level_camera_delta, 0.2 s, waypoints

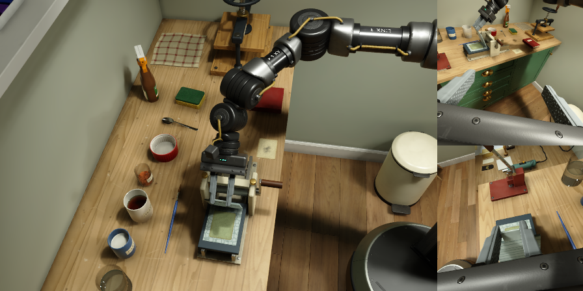R -52 876 472, -14 69 -71, -98 0 19, 30. L 426 737 224, -58 39 72, 79 4 61, 110. Camera 1068, -5 81 59, 100 7 0

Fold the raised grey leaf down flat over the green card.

R494523466503500499497 L500500501
